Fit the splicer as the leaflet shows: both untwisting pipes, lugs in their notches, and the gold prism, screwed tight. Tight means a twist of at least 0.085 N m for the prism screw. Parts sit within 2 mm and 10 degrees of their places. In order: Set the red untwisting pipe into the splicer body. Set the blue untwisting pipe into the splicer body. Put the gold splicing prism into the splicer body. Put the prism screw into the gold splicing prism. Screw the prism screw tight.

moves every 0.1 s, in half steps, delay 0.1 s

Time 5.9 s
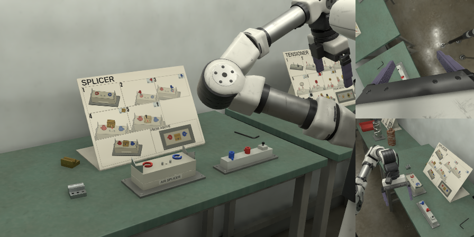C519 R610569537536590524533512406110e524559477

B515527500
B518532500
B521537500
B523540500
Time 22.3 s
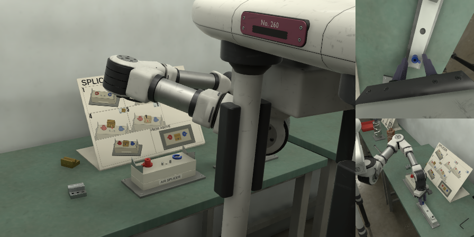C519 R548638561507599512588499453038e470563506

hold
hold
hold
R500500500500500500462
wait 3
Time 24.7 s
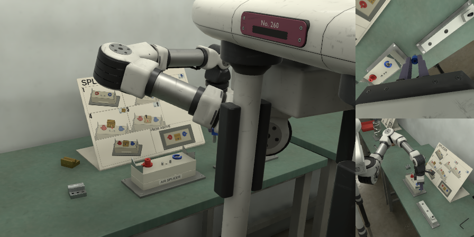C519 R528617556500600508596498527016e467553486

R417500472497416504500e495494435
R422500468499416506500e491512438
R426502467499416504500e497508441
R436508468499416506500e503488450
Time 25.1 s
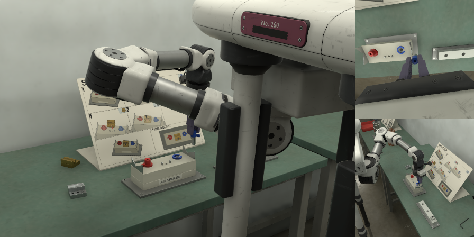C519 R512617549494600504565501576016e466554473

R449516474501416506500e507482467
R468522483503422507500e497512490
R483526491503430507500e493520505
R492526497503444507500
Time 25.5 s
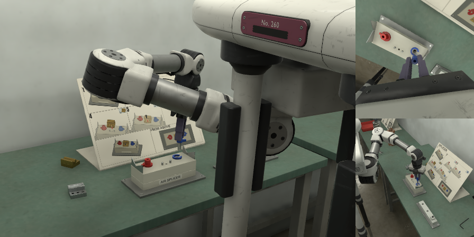C519 R505621545488599500515501599016e465554469

R498518500503462505500
R500510500502478502500
hold
hold
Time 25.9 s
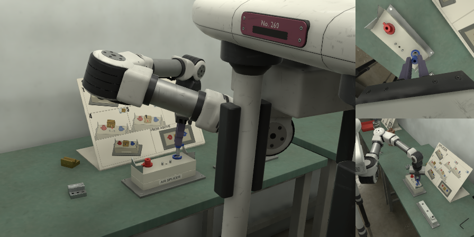C519 R504624545486599499496501600016e466553470

hold
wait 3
R500502500
R498504500
R498508502
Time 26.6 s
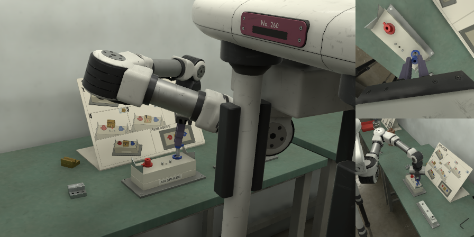C519 R504624545486599499496501600016e466554470

R498510502
R500510500
R500510500
R500512500
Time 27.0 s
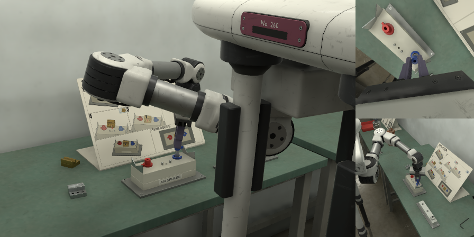C519 R504626546486599499496501600016e465554471

R500512500
R500512500
R500510500
R500510500
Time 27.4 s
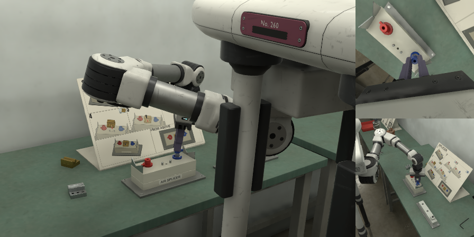C519 R504629546486599499496501600016e465556471

R500512500
R500512500
R500512500
R500510500
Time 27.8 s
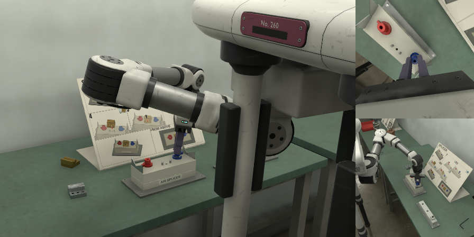C519 R504631546486599499496501600016e465557472

R500510500
R500508500
R502508500
R502506500
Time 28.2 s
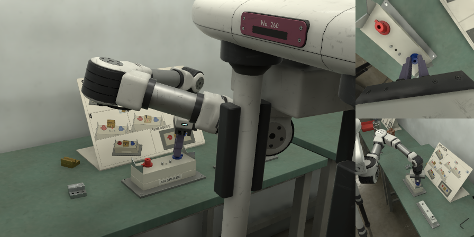C519 R504632546486599499496501600016e464557472

R500508500
R500500500
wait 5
R500500500500500500533
hold
hold
hold
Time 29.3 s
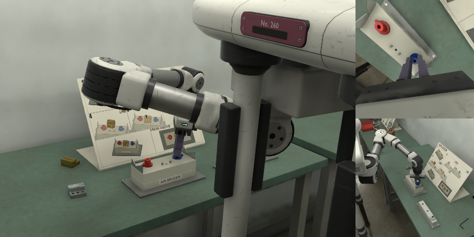C519 R504632546486599499496501600016e464557472

hold
hold
hold
hold
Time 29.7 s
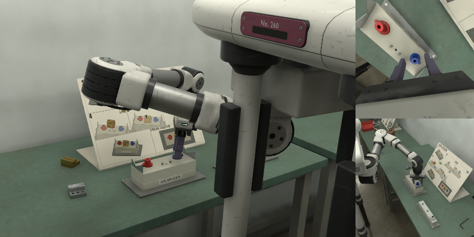C519 R504632546486599499496501600049e464557472

R500496500
R500490500
R498478500
R494464499500498500500
R482456499502496500500
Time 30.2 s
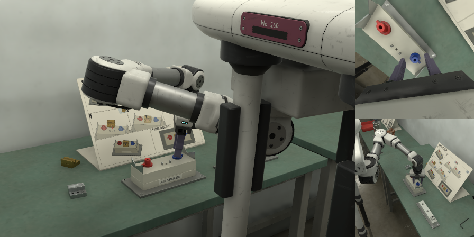C519 R504630546486599499496501600049e465556471

R460458500506492503500
R433468500509486505500
R407480500511480508500
R391492500513476508500
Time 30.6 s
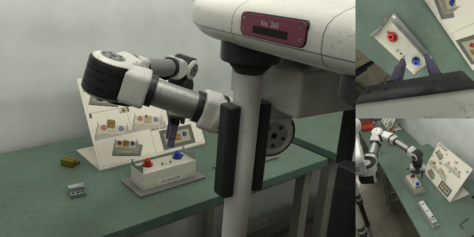C519 R494622546484599502489496599049e466553462

R383498501517476509500
R379500500519476509500
R379498500519476509500
R379498500517474507500
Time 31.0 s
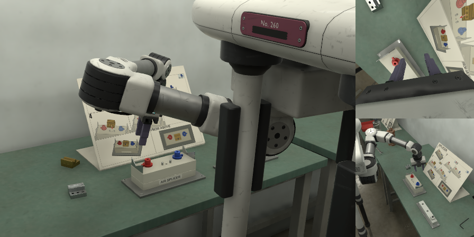C519 R473621546478597509475485596049e467555453

R379500500519474507500
R380502503519474505500
R388502506520474501500
R397510511520472491500
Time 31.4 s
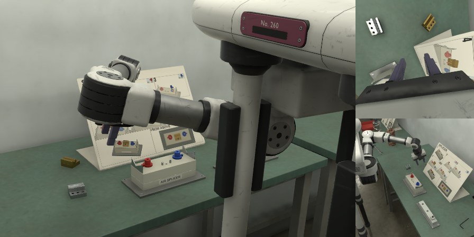C519 R449621546472595517459472587049e468560447

R410522521519470481500
R426532534517466466500
R441540544515462454500
R451546547512462449500
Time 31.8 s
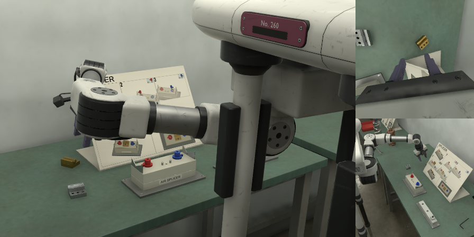C519 R429626551484596524434471569049e464572453

R457548544509462451500
R466548536506468456500
R476544527505474466500
R486536516503482480500
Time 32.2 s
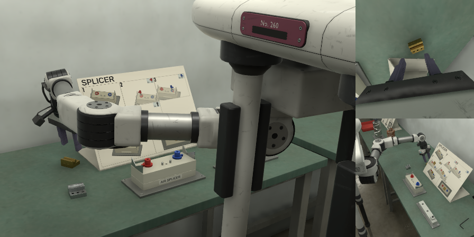C519 R421634559508596529414492551049e461580464

R495524507501488490500
R498514502
hold
R500502500
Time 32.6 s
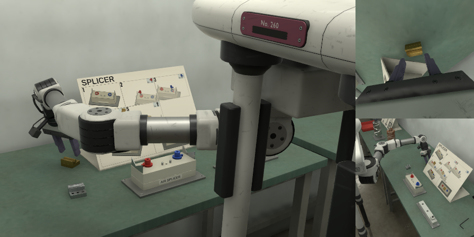C519 R419640561515594531410500543049e461584469

R500500500500500500500
R500500500
hold
hold
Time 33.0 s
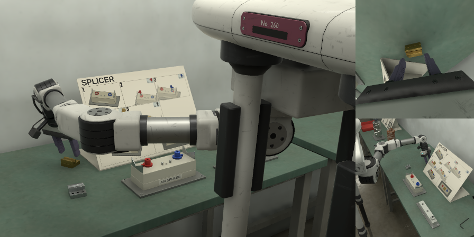C519 R419640561515594531410500543049e461585469

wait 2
R500506500500500500517
R500512500
R500522502
R500528502
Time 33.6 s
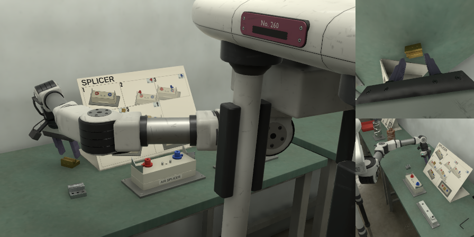C519 R419642561515594531410500543052e461586469

R500532502
R500528500
R500518500
R500510500
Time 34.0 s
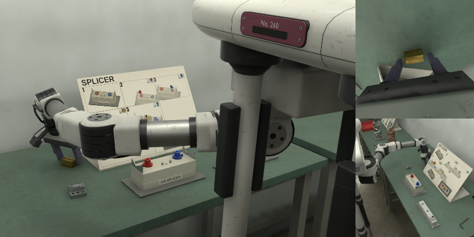C519 R419648561515594531410500543066e461588469

R500504500
hold
hold
R500500500500502500460
R500500500500502500460
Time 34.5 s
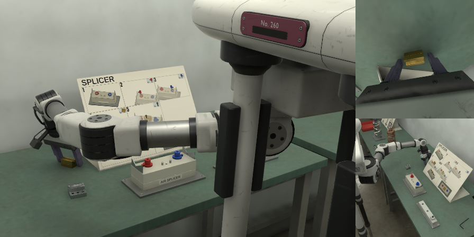C519 R419648561515594531410500543066e461589469

R500500500500500500460
hold
hold
R500500500500500500460
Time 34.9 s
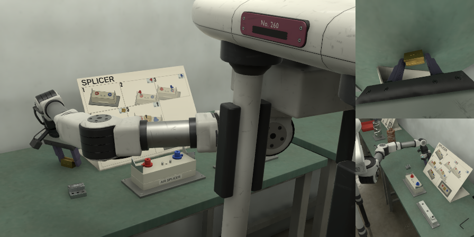C519 R419648561515594531410500543044e461589469

R500500500500500500490
R500500500500500500490
R500498500500500500490
R500492500
R500480500
R505464493500506502500
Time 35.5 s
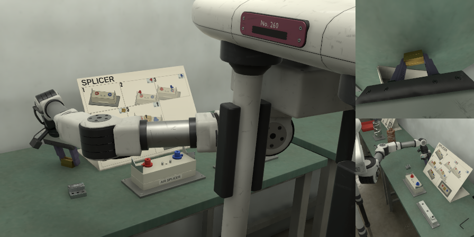C519 R419647561515594531410500543044e461588469

R513452484497514504500e500482484
R525440465497526508500
R536434451495538509500
R548436432492552511500
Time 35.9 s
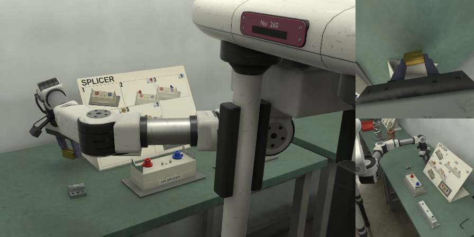C519 R424636555515595526418497557044e462583463

R560440424492562511500
R571450430490568511500
R579458441491572509500
R593472461489574506500
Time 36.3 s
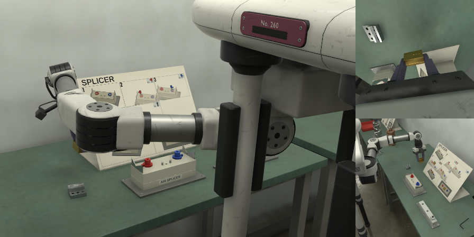C519 R437626541516598513452496588044e464575451

R603484475490576503500
R611494488490578501500
R614498495490578497500
R618498497491578495500e494502525
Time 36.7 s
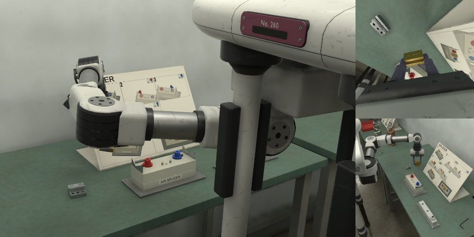C519 R459624538517599498504501600044e464572451

R618498497491578493500e493500531
R616500497492578489500e495478536
R614500497492576485500e495472546
R602506497492568485500e496470542
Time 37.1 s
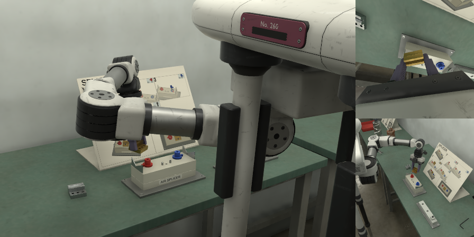C519 R482624537518597483555505583044e463569458

R583516498494560485500e498478544
R555522498496546487500e497492534
R535526499496534489500
R516524498497520493500
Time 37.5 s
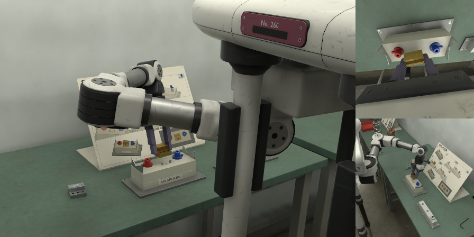C519 R494628536519594473580501560044e463568465

R506518501499512496500
R500508500
hold
hold
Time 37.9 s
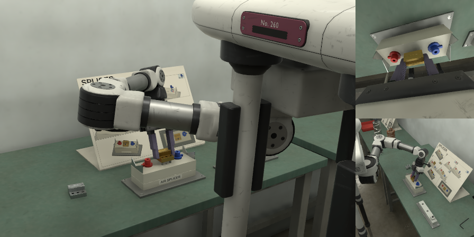C519 R495630536519594471583500555044e462569466

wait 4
R500500500
R500504502
R500508502502500500500
R500510502
R500508500
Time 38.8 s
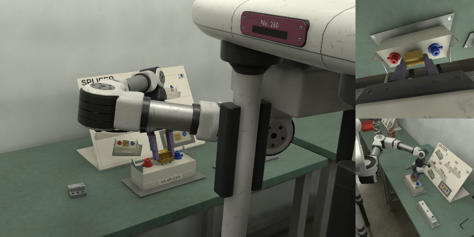C519 R495632536519594472583500555044e462570466

R500508500
R500508500
R500508500
hold
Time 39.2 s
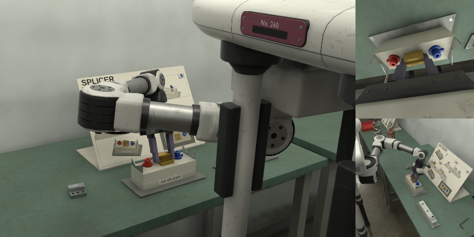C519 R495633536519594472583500555044e462571466

R500506500
hold
R500500500500500500500
hold
hold
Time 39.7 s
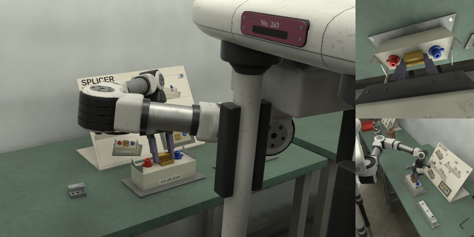C519 R495633536519594472583499555044e462571466

hold
hold
hold
R500500500500500500510
R500500500500500500509
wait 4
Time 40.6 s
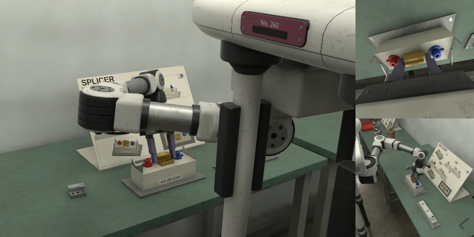C519 R495633536519594472583499555053e462571466

hold
R500492500
R500482500
R503468505502500502500
R509460509504500503500
R527458524510502503500
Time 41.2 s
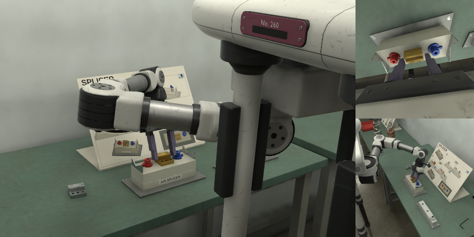C519 R495629537519594473583500555053e462568466

R543462539517504507500
R564476558525504510500
R578488572530504513500
R591496582536506513500
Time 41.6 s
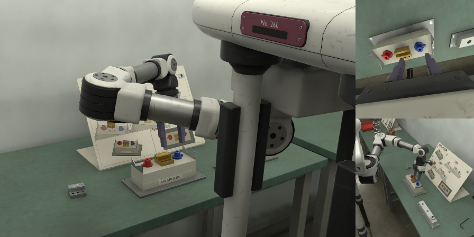C519 R505622546513598485585497553053e463564474

R593498584538506514500
R595498581534506513500e512488585
R598498577530506513500e520486598
R605498568523506509500
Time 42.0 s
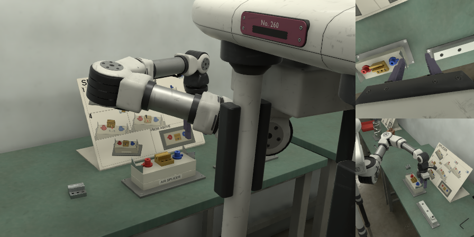C519 R521622560504600506587494549053e464562486

R609500554514506504500
R615500541504506501500
R619498532496508497500
R622500526493508495500
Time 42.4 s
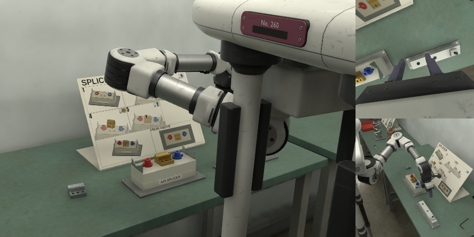C519 R543622572500599516589493545053e472558508

R618502525491508495500
R608512524490506497500
R592524522488506500500
R566536516488506502500
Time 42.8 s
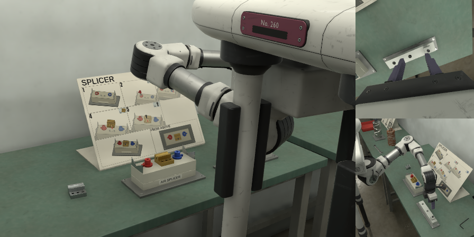C519 R569623578503600509591494540053e490558534

R543538510487506504500
R519532505492504503500
R506522501493504503500
R500510500498502502500
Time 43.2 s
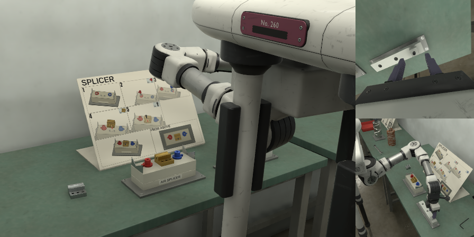C519 R577630580501600501593499537053e496561541

hold
hold
hold
hold
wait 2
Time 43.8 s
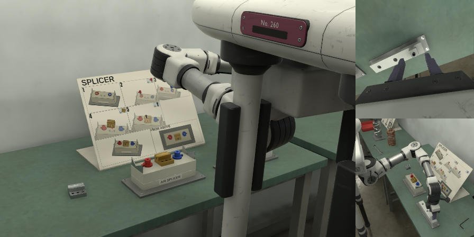C519 R577631580500600500593500537053e497561541

R498508500500500500475
R498516500
R498524502
R498526502e497520504
R498522500
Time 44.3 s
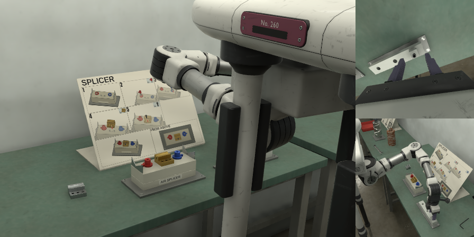C519 R577634580500600500593500537047e496563542

R498514500
R500506500
hold
hold
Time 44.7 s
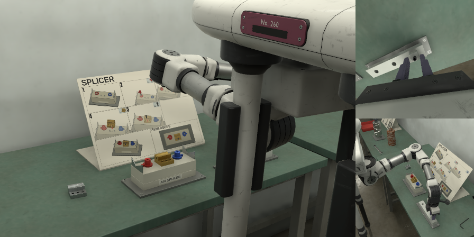C519 R576637580500600500593500537028e496565542

hold
R500500500500500500472
hold
hold
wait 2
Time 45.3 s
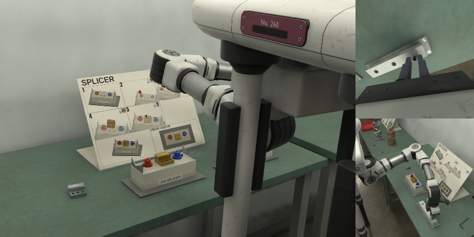C519 R576637580500600500593500537009e496565542

hold
R500494500
R500486500
R498472500
